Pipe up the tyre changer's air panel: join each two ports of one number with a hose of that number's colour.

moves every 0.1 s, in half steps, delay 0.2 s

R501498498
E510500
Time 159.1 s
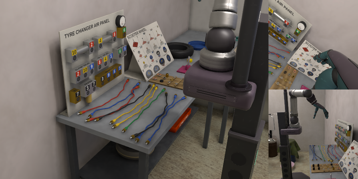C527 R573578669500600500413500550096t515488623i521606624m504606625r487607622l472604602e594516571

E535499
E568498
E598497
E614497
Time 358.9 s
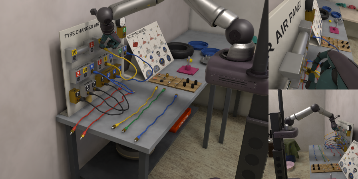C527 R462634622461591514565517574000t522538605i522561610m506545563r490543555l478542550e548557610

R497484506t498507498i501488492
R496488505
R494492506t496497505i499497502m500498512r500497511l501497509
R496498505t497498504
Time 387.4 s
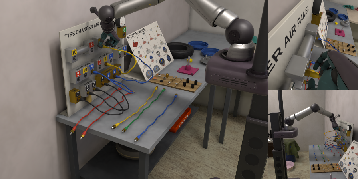C527 R460633624458590511558517579015t517525607i517566608m507544567r490541559l479540554e550557613

hold
Rm500500503r500500503l500500503
Rr500500502
R510494497501498502500
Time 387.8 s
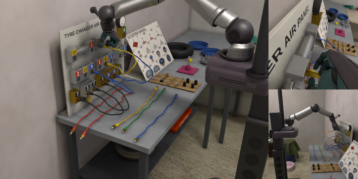C527 R460633624458590511558517579012t518528607i518566608m507544573r490541563l478539558e550557613

R519488489501496502500r500499501
R536478474501488502500r500499501
R553470456500478500500e546456515
R564468435501468502500e557446515
R569476419501462502500
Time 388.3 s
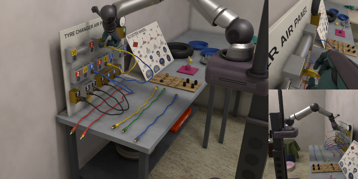C527 R462632622457590510556517581011t518529607i517566608m507544574r490541565l478539559e552554613

R566488406501458502500
R560502400499454503500
R552516398498454504500
R549528398499454505500
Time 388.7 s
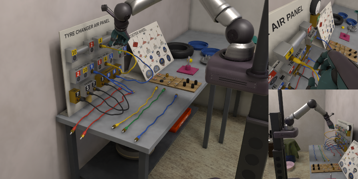C527 R473627609455589502538517591011t518529607i517566608m507544574r490540566l478539559e562544615

R545538398499454505500
R545548398498454504500e498506504
R545558402498454504500e487516505
R546568408499454503500e477524504
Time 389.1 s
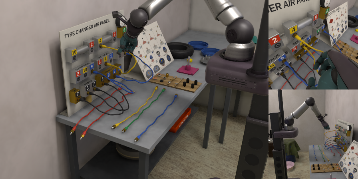C527 R481631591454588489511518598011t518529607i517566608m507544574r490540566l478539559e567540615

R548574415505454504500e467528498
R550580418506454503500e457538497
R551586424507454505500e450548497
R550590427507454505500e442560496
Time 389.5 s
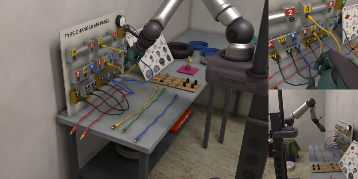C527 R489643574457587477483518597011t518529607i517566608m507544574r490540566l478539559e563543615

R548594431507454505500e438572492
R542596432508454507500e435584491
R536600435507456508500
R535602436505456509500
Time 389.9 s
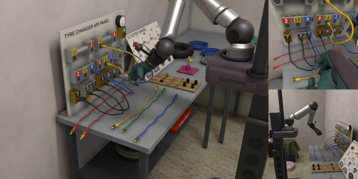C527 R497658561462587470456512589011t518529607i517566608m507544574r490540566l478539559e554553614

R531606438505456509500
R528606440505454509500
R523608440505454509500e456612477
R520606442502456508500
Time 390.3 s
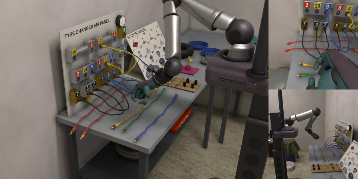C527 R503676549467587463434507575011t518529607i517566608m507544574r490540566l479539559e542570611

R516596447501460506500
R508580458502468503500
R505554472502478503500
R501528486
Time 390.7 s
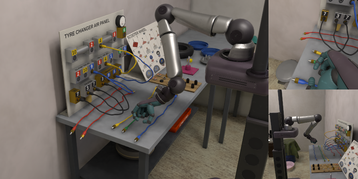C527 R506693540473587458418502557011t518529607i517566608m507544574r490540566l479539559e536588607

hold
hold
hold
hold
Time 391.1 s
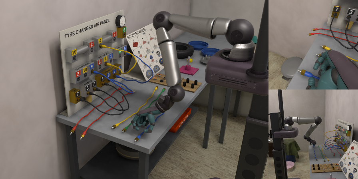C527 R507702535477587456411500546011t518529607i517566608m507544574r490540566l479539559e534594604

hold
R501498502
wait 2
R498508497502500499500
R495518491502502499500
R490530487503502498500
R488534484
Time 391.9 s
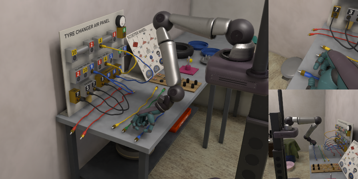C527 R507703535477587456411500546011t518529607i517566608m507544574r490540566l479539559e534594604

R489532485502502499500
R491526489
R496516493
hold
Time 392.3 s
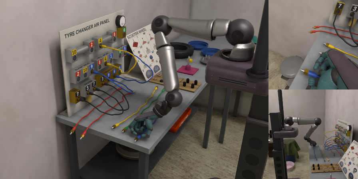C527 R504708532478588458412500547011t518529607i517566608m507544574r490540566l479539559e532599600

R502500499
Rr500500501
hold
hold
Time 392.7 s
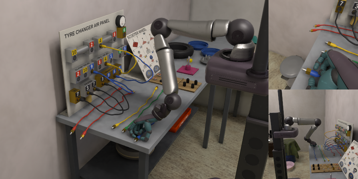C527 R503710531478588458412501548011t518529607i517566608m507544574r490540566l479539559e531600599

hold
hold
R503500501t500505500i501495500
R503502501
Ri501495500
